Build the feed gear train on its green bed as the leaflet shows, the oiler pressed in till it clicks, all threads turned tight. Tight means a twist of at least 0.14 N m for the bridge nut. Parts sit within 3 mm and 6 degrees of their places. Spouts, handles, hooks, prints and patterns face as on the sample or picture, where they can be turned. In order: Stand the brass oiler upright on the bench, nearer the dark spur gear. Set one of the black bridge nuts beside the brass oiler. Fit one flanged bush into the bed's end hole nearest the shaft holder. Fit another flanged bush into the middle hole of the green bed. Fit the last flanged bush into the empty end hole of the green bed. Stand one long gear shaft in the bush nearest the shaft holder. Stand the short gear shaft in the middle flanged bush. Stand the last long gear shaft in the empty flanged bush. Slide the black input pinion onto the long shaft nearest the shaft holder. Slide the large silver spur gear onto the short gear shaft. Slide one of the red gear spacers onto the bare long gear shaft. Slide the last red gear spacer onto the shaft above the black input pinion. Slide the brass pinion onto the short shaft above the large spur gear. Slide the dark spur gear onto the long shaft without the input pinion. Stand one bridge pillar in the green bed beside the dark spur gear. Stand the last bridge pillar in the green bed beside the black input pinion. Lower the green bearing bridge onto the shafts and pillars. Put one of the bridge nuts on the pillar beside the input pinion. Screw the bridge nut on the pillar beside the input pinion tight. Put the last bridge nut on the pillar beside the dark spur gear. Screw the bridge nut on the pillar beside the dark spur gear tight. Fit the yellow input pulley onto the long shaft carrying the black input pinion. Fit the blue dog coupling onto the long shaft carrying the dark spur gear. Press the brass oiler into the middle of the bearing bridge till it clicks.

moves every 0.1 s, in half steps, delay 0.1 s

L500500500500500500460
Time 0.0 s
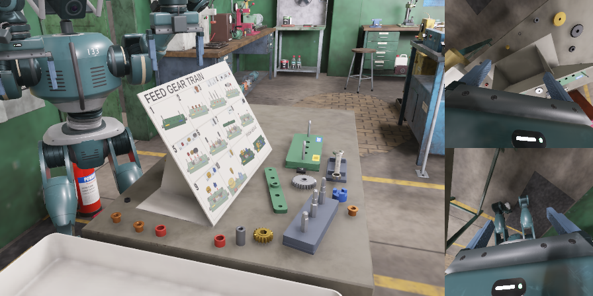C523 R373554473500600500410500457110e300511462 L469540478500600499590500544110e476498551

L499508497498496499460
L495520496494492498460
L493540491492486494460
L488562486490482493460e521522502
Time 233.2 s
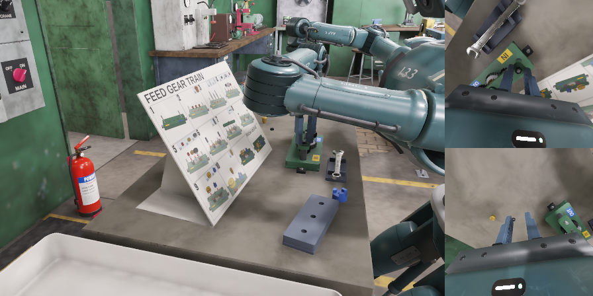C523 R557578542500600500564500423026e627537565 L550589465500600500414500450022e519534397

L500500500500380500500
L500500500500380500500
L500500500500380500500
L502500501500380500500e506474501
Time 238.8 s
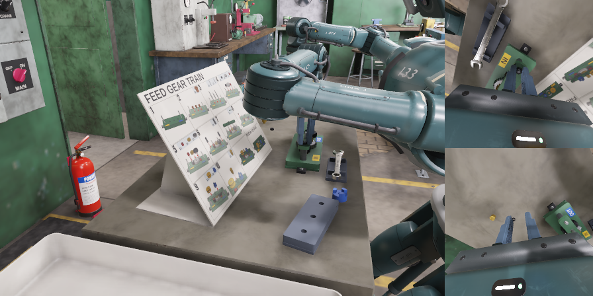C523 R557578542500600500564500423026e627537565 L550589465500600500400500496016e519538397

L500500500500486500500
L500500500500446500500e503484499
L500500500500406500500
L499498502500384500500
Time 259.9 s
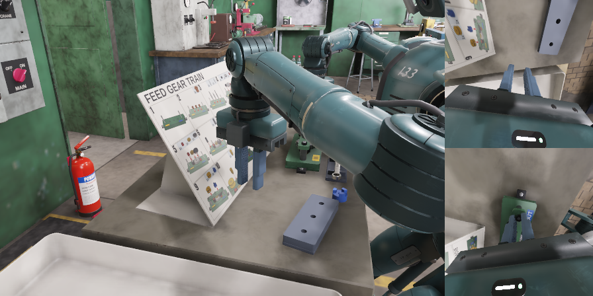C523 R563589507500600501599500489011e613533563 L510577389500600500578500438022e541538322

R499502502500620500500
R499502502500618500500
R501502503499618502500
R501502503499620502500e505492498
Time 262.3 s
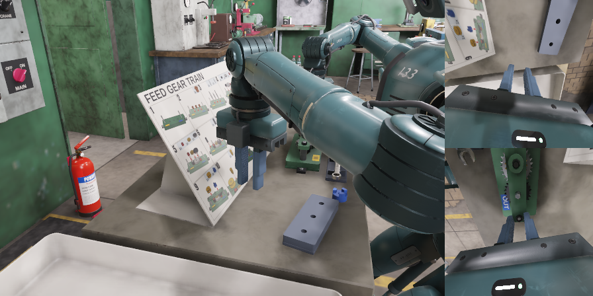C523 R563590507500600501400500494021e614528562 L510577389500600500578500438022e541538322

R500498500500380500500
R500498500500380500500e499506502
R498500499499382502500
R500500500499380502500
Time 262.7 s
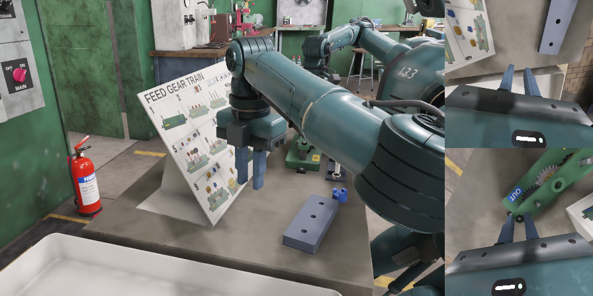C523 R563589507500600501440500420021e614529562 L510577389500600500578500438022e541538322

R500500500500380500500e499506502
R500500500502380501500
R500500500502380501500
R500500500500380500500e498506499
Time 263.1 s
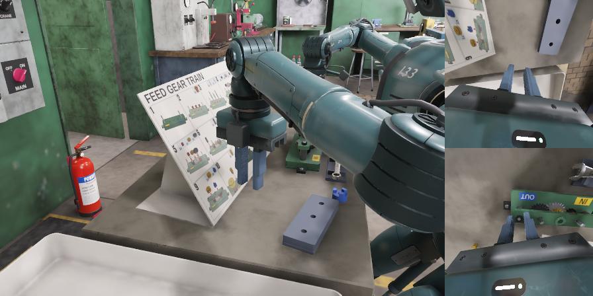C523 R563589507499600501522501402021e614531563 L510577389500600500578500438022e541538322

R500500500500380500500
R498498499500380500500
R500500500500380500500e498504499
R500500500500382500500
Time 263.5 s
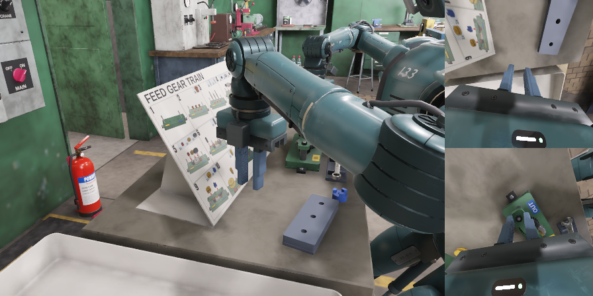C523 R563589507500600500589501454021e613532563 L510577389500600500578500438022e541538322

R500498500500380500500
R500500500500380500500e498504499
R500500500500380500500
R500500500500380500500
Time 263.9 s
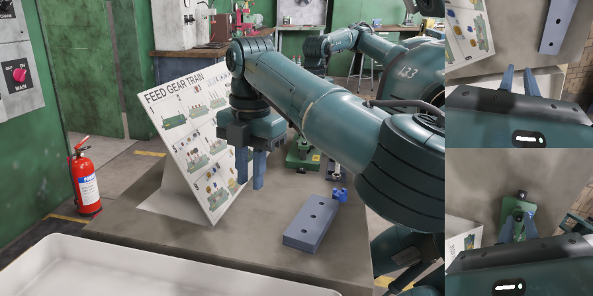C523 R563589507500600500592500538021e613533563 L510577389500600500578500438022e541538322

R500500500500382500500
R500500500502382501500e496500498
R500500500502380501500
R500498500500380500500
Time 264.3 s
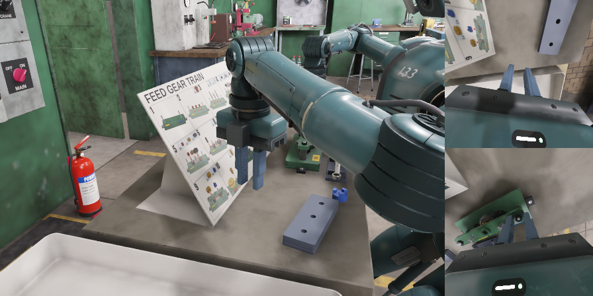C523 R563589507500600501531500595021e613534563 L510577389500600500578500438022e541538322

R500500500501388498500
R500500500500428500500
R500500500500472500500
hold
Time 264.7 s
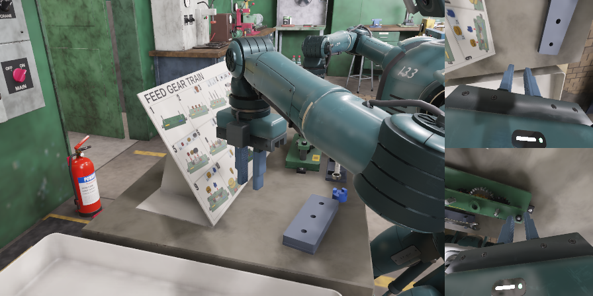C523 R563589507500600500478500598021e613536564 L510577389500600500578500438022e541538322

hold
R498500499500504500478
R500500500500516500500e501492498
R500500500500554500500
R500500500500594500500
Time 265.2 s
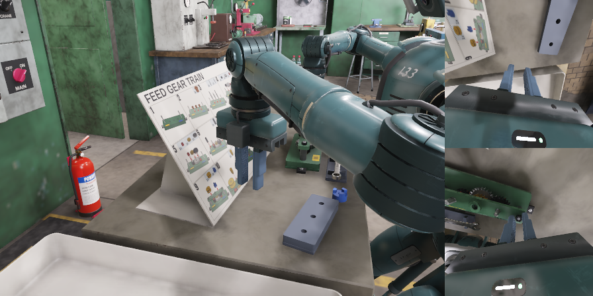C523 R563589507500600500487500599012e613535563 L510577389500600500578500438022e541538322

R500500500500616500500e501492498
R500500500500620500500
R500500500500620500500
R500500500500620500500
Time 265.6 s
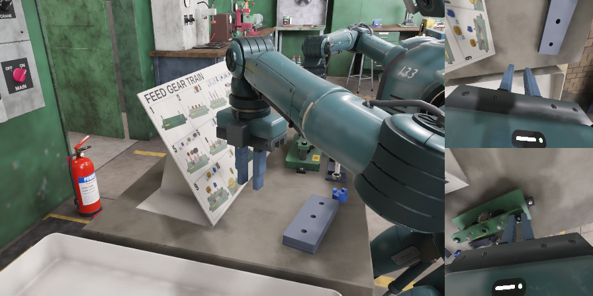C523 R563589507500600500564500577011e613534563 L510577389500600500578500438022e541538322

R500500500500620500500e501490498
R500500500500620500500
R500500500500618500500
R500500500500620500500e503492499
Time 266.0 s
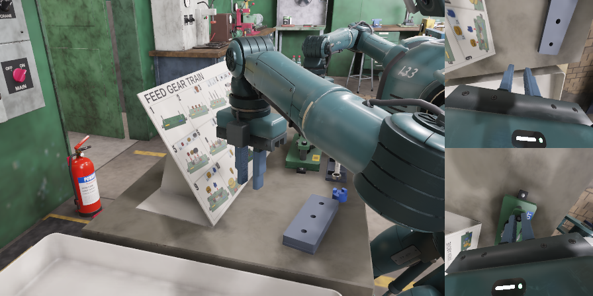C523 R563589507500600500600500501011e613533563 L510577389500600500578500438022e541538322

R500500500500620500500
R500500500500620500500
R500500500500620500500e504492502
R500500500500620500500
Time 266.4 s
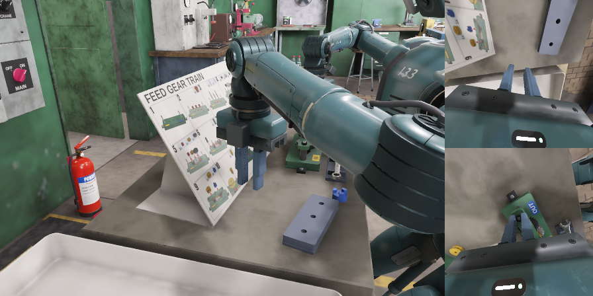C523 R563589507500600501566501425011e613531563 L510577389500600500578500438022e541538322

R500500500500620500500
R500500500500620500500e501492498
R500500500500620500500
R500500500500618500500
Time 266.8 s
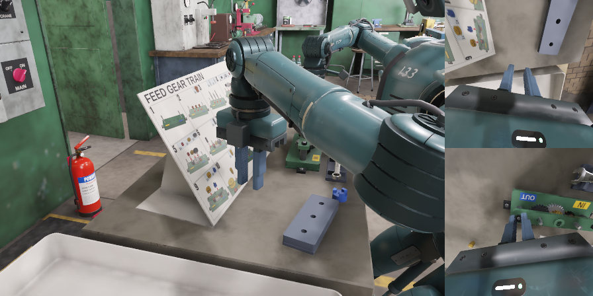C523 R563589507500600501485501401011e613530562 L510577389500600500578500438022e541538322

R500500500500618500500e503490499
R500500500500620500500
R500500500500620500500
R500500500500620500500e503492499
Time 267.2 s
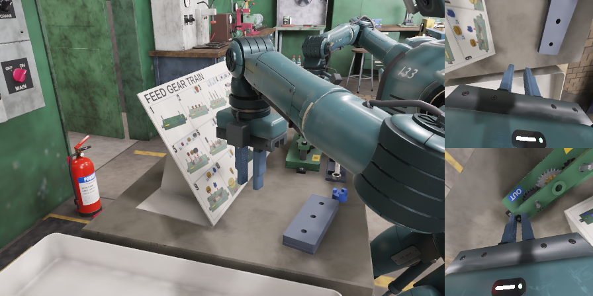C523 R563589507500600501415501447011e613528562 L510577389500600500578500438022e541538322

R500500500500620500500
R500500500500612500500
R500500500500572500500
R500500500500528500500
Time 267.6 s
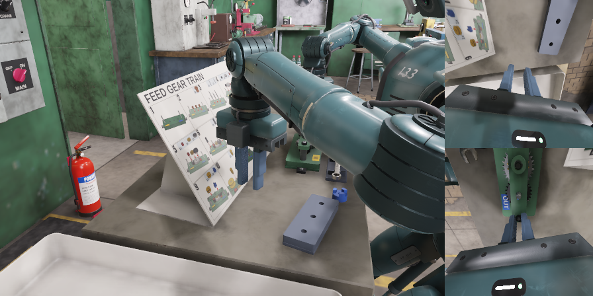C523 R563589507500600501403500525011e614527562 L510577389500600500578500438022e541538322

hold
hold
R500500500500496500510
R500500500500484500500
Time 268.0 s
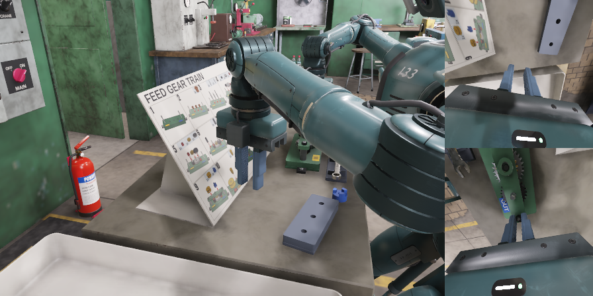C523 R563589507500600500404500529014e614527562 L510577389500600500578500438022e541538322

R500500500500446500500e502498501
R500500500500406500500
R500500500500386500500
R499500502500380500500e501506503
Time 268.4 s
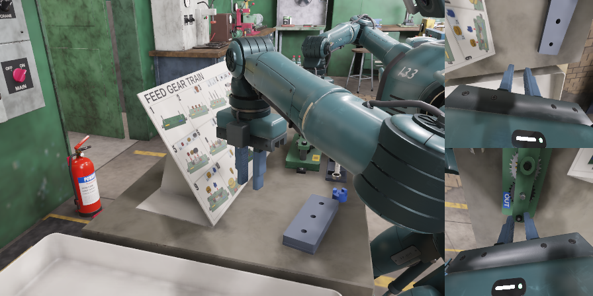C523 R563589507500600501404501473021e613528562 L510577389500600500578500438022e541538322

R499500502499380502500
R500500500499380502500
R500500500500380500500e499506502
R500500500502380501500
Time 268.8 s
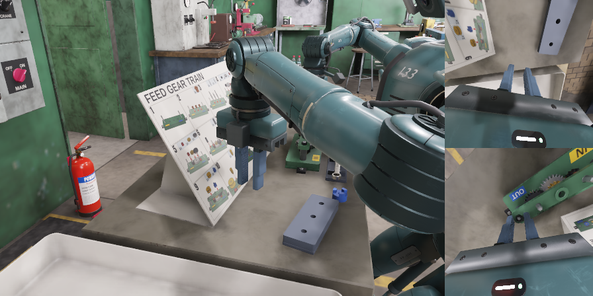C523 R563589507500600500459500409021e614530562 L510577389500600500578500438022e541538322

R500500500502380501500
R500500500500380500500e499506502
R500500500500380500500
R500500500500382500500
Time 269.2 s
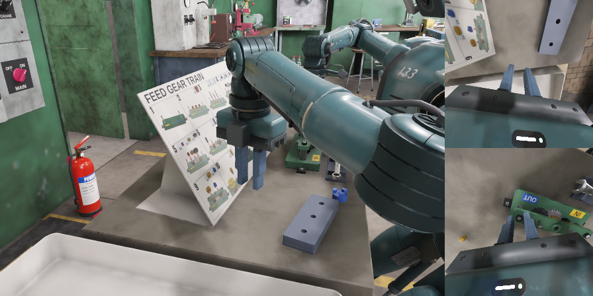C523 R563589507499600501542501409021e613531563 L510577389500600500578500438022e541538322

R501502498500380500500e501506503
R500500500500380500500
R500500500500380500500
R500500500500380500500e498504499
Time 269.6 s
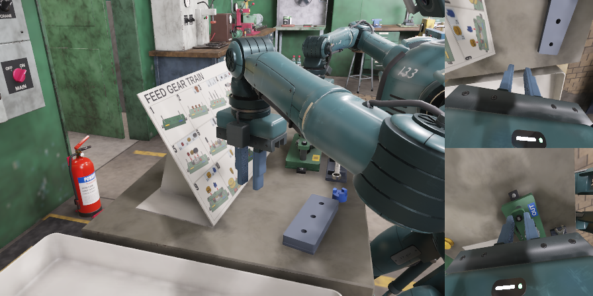C523 R563589507500600500596500474021e613533563 L510577389500600500578500438022e541538322

R500500500500380500500
R500500500500382500500
R500500500500382500500
R500500500502380501500e496500498
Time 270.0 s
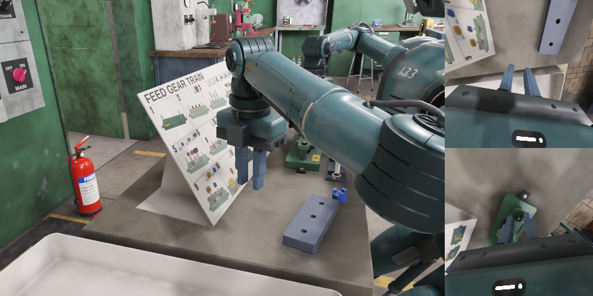C523 R563589507500600500583500556021e613534563 L510577389500600500578500438022e541538322

R500500500502380501500
R500500500500380500500
R500500500500380500500
R499500502500388500500e500502500
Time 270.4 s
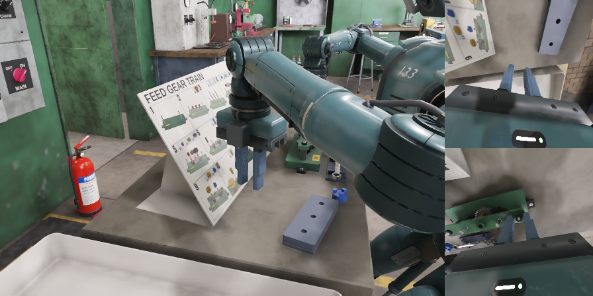C523 R563589507500600500510500599021e613536564 L510577389500600500578500438022e541538322

R500500500500428500500
hold
hold
hold
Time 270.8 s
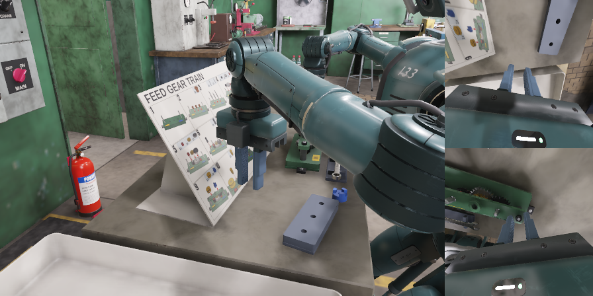C523 R563589507500600500479500598021e613535564 L510577389500600500578500438022e541538322

R500500500500504500478
R500500500501514498500
R500500500501554498500
R500500500500594500500
R500500500500616500500e503492499
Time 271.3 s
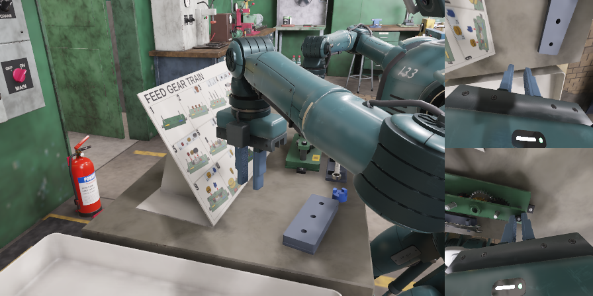C523 R563589507500600500505500600011e612535563 L510577389500600500578500438022e541538322

R500500500500620500500
R500500500500620500500
R500500500500618500500
R500500500500618500500e503490499
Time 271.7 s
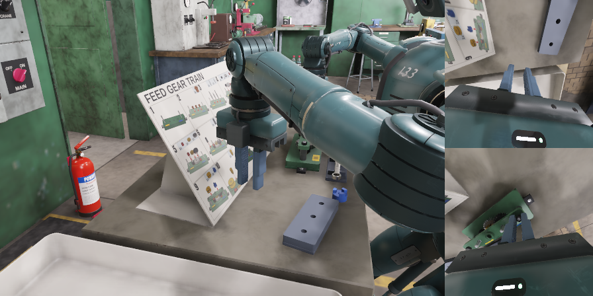C523 R563589507500600500579500561011e613534563 L510577389500600500578500438022e541538322

R500500500500620500500
R500500500500620500500
R500500500500620500500e501494498
R500500500500620500500
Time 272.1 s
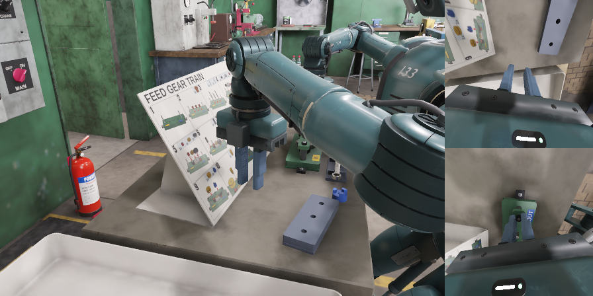C523 R563589507500600500598500480011e613533563 L510577389500600500578500438022e541538322

R500500500500620500500
R500500500500620500500e501490498
R500500500500620500500
R500500500500620500500
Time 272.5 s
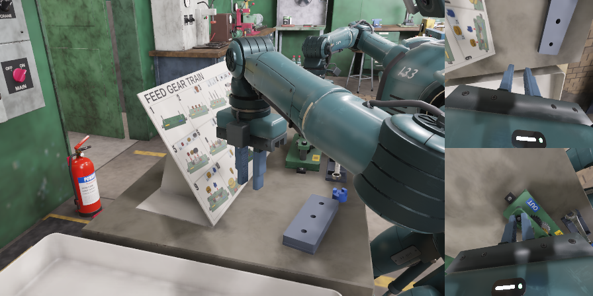C523 R563589507500600501548501412011e613531563 L510577389500600500578500438022e541538322

R500500500500620500500e503492499
R500500500500620500500
R500500500500620500500
R500500500500620500500e501490498
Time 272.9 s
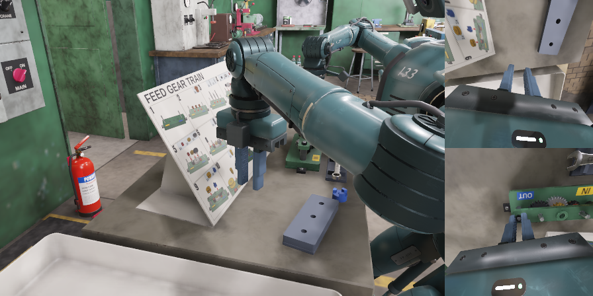C523 R563589507500600501474501403011e613530562 L510577389500600500578500438022e541538322

R500500500500620500500
R499500502500620500500
R499502502500618500500
R499502502502618501500e503490499
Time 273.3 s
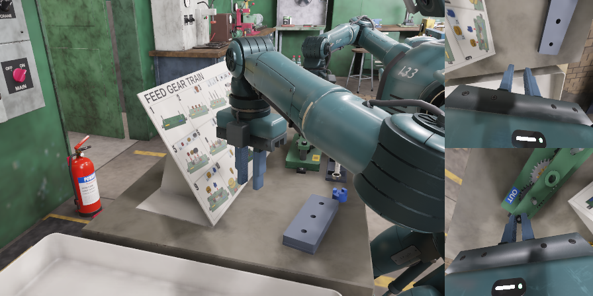C523 R563589507500600500406500467011e614528562 L510577389500600500578500438022e541538322

R500502500502612501500
R500500500500572500500
R500500500500528500500
hold
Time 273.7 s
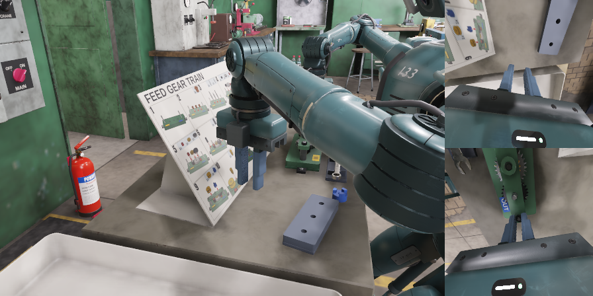C523 R563589507500600500404500530011e614527562 L510577389500600500578500438022e541538322

hold
R499500502500496500510
R499500502500486500500
R500500500500446500500
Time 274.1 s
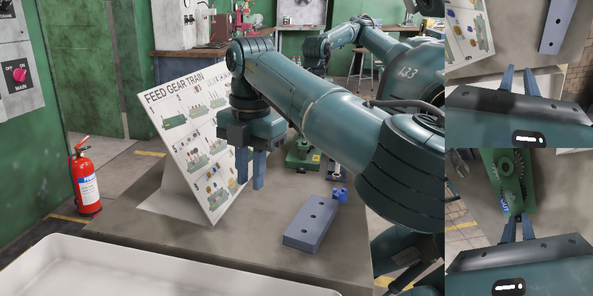C523 R563589507500600500404500528021e614527562 L510577389500600500578500438022e541538322

R500500500500406500500e500500500
R500502500500384500500
R500500500500380500500
R500500500500380500500
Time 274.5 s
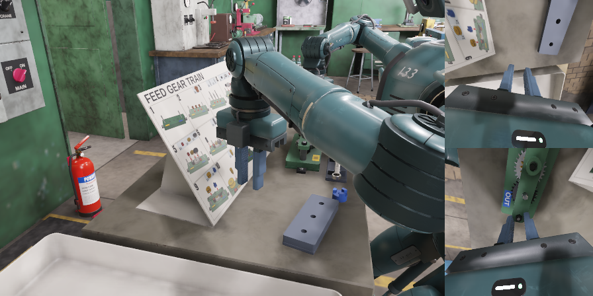C523 R563590507500600501407500462021e613529562 L510577389500600500578500438022e541538322

R500500500499380502500e502504501
R500500500499382502500
R500500500500380500500
R500500500500380500500
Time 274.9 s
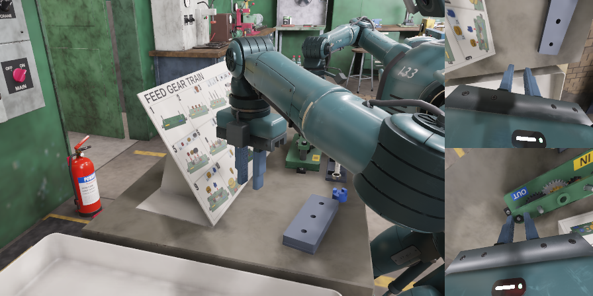C523 R563589507500600500468500405021e613530563 L510577389500600500578500438022e541538322

R500500500500380500500e501506503
R500500500500380500500
R501500498500380500500
R500500500500380500500e498502499
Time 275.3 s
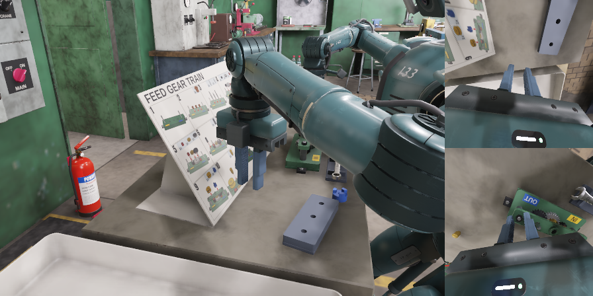C523 R563589507500600500552500415021e613532563 L510577389500600500578500438022e541538322

R500500500500382500500
R500500500500382500500
R500500500500380500500
R500500500500380500500e501504503
